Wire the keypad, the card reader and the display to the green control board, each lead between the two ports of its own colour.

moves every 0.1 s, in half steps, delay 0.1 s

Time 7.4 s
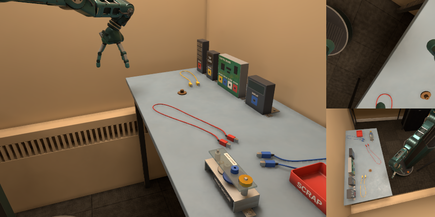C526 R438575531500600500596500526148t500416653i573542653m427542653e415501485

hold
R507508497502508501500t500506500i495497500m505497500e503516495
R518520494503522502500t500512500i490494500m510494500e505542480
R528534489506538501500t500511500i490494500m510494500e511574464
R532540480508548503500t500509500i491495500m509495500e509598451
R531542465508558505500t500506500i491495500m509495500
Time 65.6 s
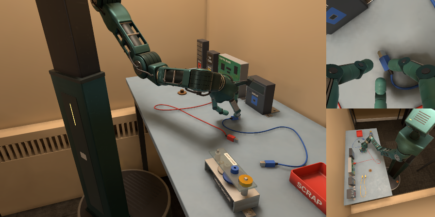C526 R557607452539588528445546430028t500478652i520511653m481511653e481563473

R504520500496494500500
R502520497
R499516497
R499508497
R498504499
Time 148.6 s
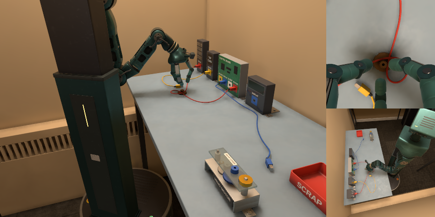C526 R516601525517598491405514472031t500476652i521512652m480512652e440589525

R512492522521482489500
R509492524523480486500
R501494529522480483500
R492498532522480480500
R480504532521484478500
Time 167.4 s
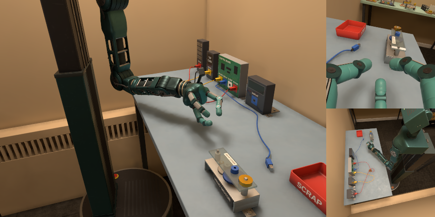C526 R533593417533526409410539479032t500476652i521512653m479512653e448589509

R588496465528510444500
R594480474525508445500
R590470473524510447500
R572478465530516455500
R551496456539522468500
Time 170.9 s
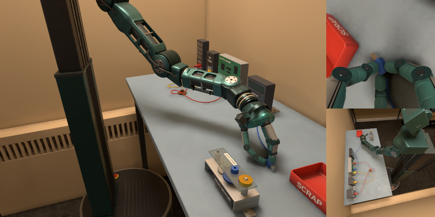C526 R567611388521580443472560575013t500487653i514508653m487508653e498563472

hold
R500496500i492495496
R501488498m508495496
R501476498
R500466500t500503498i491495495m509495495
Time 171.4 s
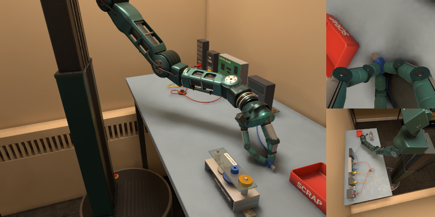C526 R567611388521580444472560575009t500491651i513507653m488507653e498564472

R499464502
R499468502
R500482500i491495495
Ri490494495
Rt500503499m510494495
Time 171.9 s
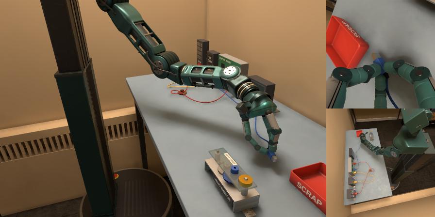C526 R567603388521580444472560575008t500492650i512507653m488507653e497565473

R500498500
hold
hold
R504500512492494505500i489494494m511494494
R507498526483486508500
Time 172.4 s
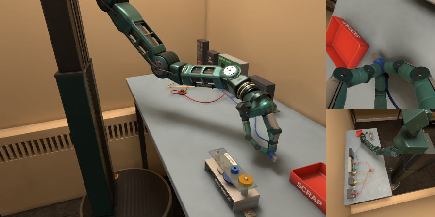C526 R567603388521580443472561575007t500492650i512507653m488507653e497565473

R510496541474480512500t500503498
R510490549467476512500
R511482554459472512500
R512476560455470512500t500503499
R513478567454470514500
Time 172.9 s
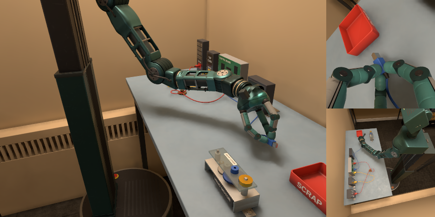C526 R570599401528561425450575543007t500493650i512507653m488507653e489575485

R512484571456468517500
R513496574460466522500
R510506575463464529500
R508514574465464533500
R504514569468468532500
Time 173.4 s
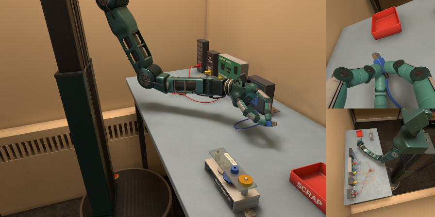C526 R573597418540541418429570501007t500493650i512507653m488507653e480582493

R503508552476476523500
R502502534484482514500
R501500524488486509500
R501500522488488509500
R502500523489488507500
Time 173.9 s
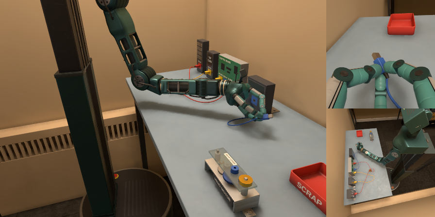C526 R574599429549534419420555475007t500493650i512507653m488507653e472585498

R503496525488488509500
R503492540480480513500
R502488558471472517500
R502484572463468517500
R500482580459464517500
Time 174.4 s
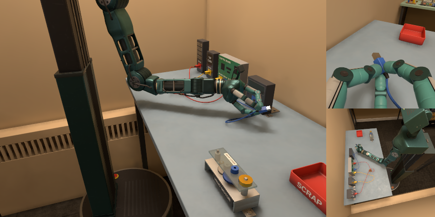C526 R575597440559525423421539452007t500493650i512507653m488507653e467587501

R497490585460464520500
R491504586460464522500
R486522579465468525500
R481536568468474529500
R481540554473480528500
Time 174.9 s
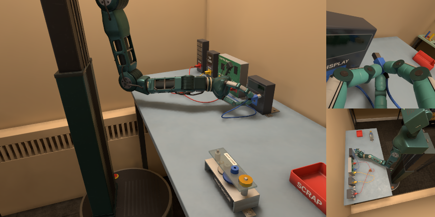C526 R574598462577515438437502422007t500493650i512507653m488507653e457589505

R481538542478484524500
R484532530484488518500
R487522520490490513500
R494512510493494507500
hold
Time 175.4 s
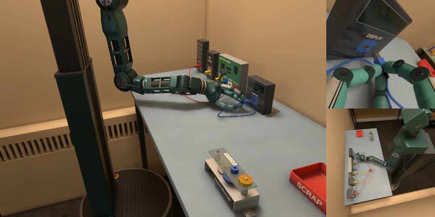C526 R570606471581519445449478417007t500493650i512507653m488507653e451589508

hold
R500500500
hold
R501500503504498500500
R504502505509494501500
R507500504509492501500
R511500502
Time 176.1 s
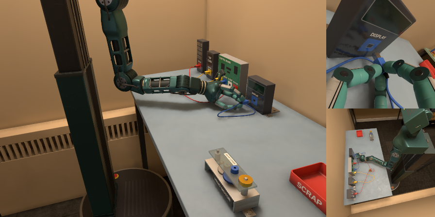C526 R570607472583522448451480415007t500493650i512507653m488507653e452589508

R514500504
R516500505
R516498505
R514500504
R511500505
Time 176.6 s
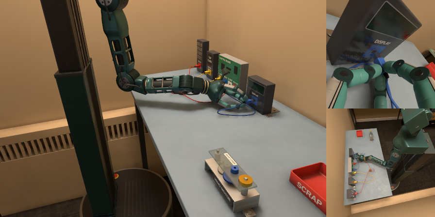C526 R574606473583522449453481414007t500493650i512507653m488507653e455589507

R510500504
R508498503
hold
R506500501
hold
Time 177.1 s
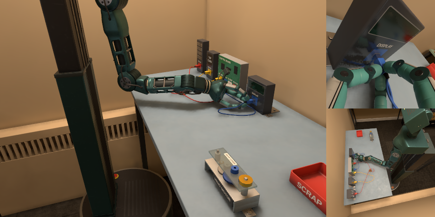C526 R575607473583522449452481414007t500493650i512507653m488507653e456589506

hold
R508498503502498501500
R512498503503496502500
R513498501
R511500502
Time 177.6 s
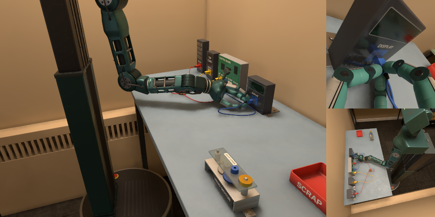C526 R576606473583524450454482413006t500494650i512507652m488507653e457589506

hold
hold
R509500501
hold
hold
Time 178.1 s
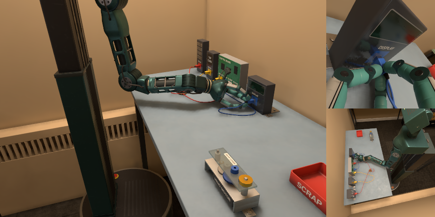C526 R576607473583524450454482413006t500494650i512507652m487507653e457589506

Rt500498500i493496496m508496495
R506498501t500492502i500500499m501500498
R504498500t500487503i504503500m496502500
R500500500t500489502i505503500m496502500
R492500497500500504500t500494501i505503501m497502500
R484502495497502508500i502501500
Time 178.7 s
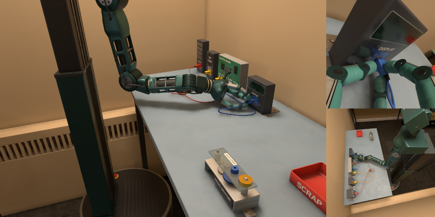C526 R577606474584524451454482413021t500481652i516509652m484509652e457589506

R479500492496504510500
R475502491495504511500t500503500i498499500m502499500
R481500493495502511500t500505500i496498500m504498500
R489500495495502508500t500505500m504498500
R495500497t500505500i496498500m504497500
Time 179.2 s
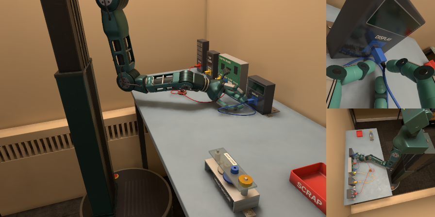C526 R572607472580530448454475415019t500483652i516509652m484509653e454589507

Rt500505500i496498500m505497500
Rt500505500i496498500m505497500
Rt500505500i496498500m505497499
Rt500505500i496497500m506497499
Rt500505500i500500499m506497499
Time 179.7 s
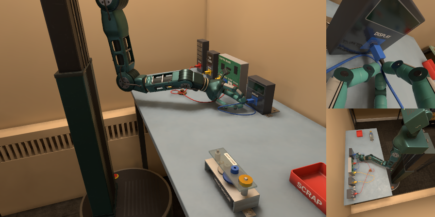C526 R571607471579530447454473415005t500492653i510506653m489506653e454589507

R510500504t500505500i501500499m506497499
R519500507t500506499m504497499
R524498510t500503498i495497498m506497497
R526498511t500507496i489494496m512493493
R528498512t500508495i484491492m518490489
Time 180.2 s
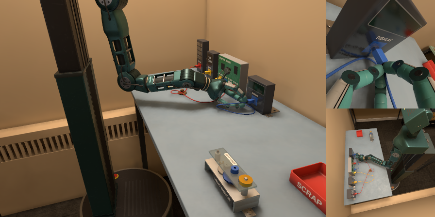C526 R573607472579530447453474416001t500498652i511507652m490506655e456589506

R530500512t500508495i484491491m518489488
R533502511m518490489
R528502508t500506497i488493495m514492492
R524500508t500503499i492495497m510494495
R519500507
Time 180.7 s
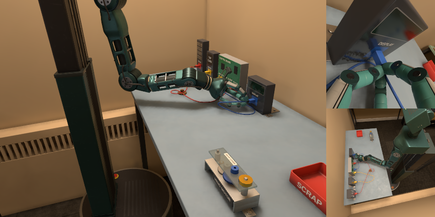C526 R574606473579530446452474416000t500498651i509505652m491505654e458589506

R512500503t500499500i495497498m507496496
R504500500t500496500i497498499m505497497
R503500499t500487501i503502500m497502498
R501500498t500482501i508505500m491505498
R498500499t500478502i511506500m489507498
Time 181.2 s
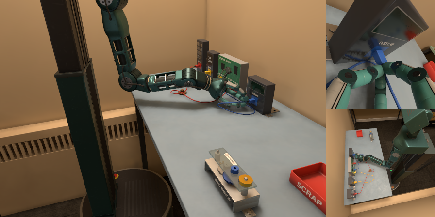C526 R574607473579530447453474416005t500492651i510506652m489506653e457589506

R493498503t500489501i512507501m489506499
R485494509t500497501i505503501
R477492514t500501500m499501500
R475490517i499499500m502499501
R477490518
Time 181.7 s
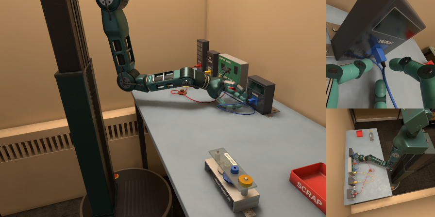C526 R571605475579530447454473415031t500477653i521512653m478513652e452589508

R485494512
Rm501499500
hold
hold
R494488499
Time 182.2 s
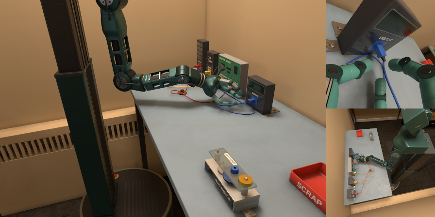C526 R568604477579530447454473415029t500478652i520511652m480511652e450589508

R485476498
R476464497
R470454495t500497500i502501500m497501500
R464444494t500491500i507504500m493504500
R462436493t500487500i511506500m489506500
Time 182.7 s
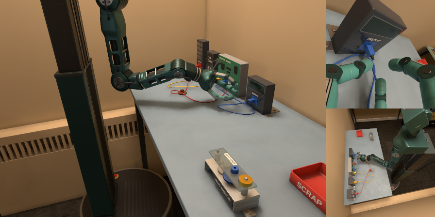C526 R562594476579530447454474415035t500474652i522513652m478513652e446589509

R460436492
R462440493
R467448496
R473458497
R482468496
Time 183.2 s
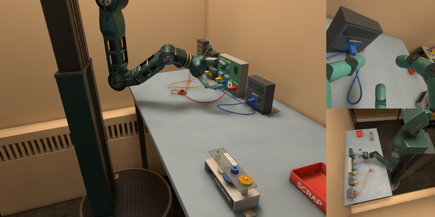C526 R553581475580530447454474415054t500464652i531518652m469518652e444589510

R488478497
R494488499
hold
hold
hold
